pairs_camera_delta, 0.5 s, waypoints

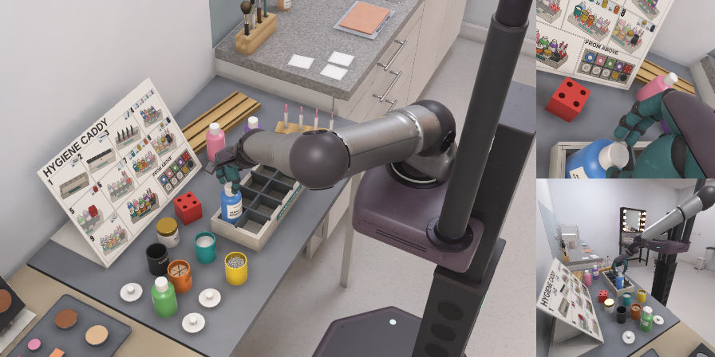R -95 12 1669, 0 70 71, -51 -61 60, 30, tips 15 23 124, 24 67 125, 6 68 125, -10 42 57, -22 41 51. Base. Camera 1357, 0 -71 -71

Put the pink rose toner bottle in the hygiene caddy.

position x=-20 y=-102 z=+27 rotation rx=+0.0 ry=+0.1 rz=+0.0 grip=+10 thumb thumb_x=+0 thumb_y=-4 thumb_z=+0 index index_x=+0 index_y=+6 index_z=+0 middle middle_x=+0 middle_y=+6 middle_z=+0 ring ring_x=+0 ring_y=-2 ring_z=+7 little little_x=+1 little_y=-2 little_z=+6 | base forward=+0 left=+0 turn_left=+0.0
